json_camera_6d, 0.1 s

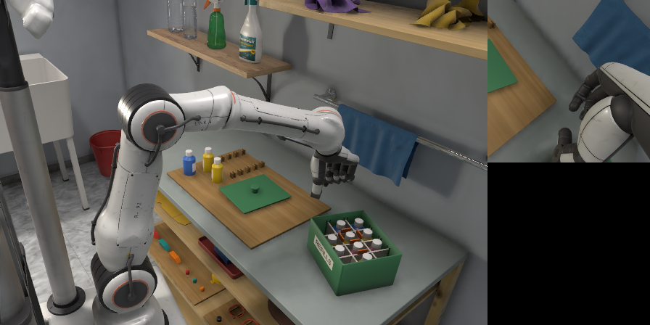R 228 83 1174, -3 87 50, 51 -42 75, 20, tips 24 38 155, 24 96 157, 9 62 105, -14 58 92, -30 56 84. Base. Camera 787, 4 -87 -50
{"arm": {"position": [0.228, 0.083, 1.174], "rotation": [-0.858, -0.282, 0.430, 0.513, -0.415, 0.751], "gripper": 0.020, "thumb": [0.024, 0.038, 0.155], "index": [0.024, 0.096, 0.157], "middle": [0.009, 0.062, 0.105], "ring": [-0.014, 0.058, 0.092], "little": [-0.030, 0.056, 0.084]}, "base": [0.000, 0.000, 0.000]}

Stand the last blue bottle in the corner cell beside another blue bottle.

{"arm": {"position": [0.185, 0.066, 1.199], "rotation": [-0.854, -0.287, 0.433, 0.518, -0.412, 0.749], "gripper": 0.020, "thumb": [0.024, 0.037, 0.155], "index": [0.025, 0.095, 0.156], "middle": [0.009, 0.062, 0.106], "ring": [-0.014, 0.058, 0.093], "little": [-0.030, 0.055, 0.084]}, "base": [0.000, 0.000, 0.000]}
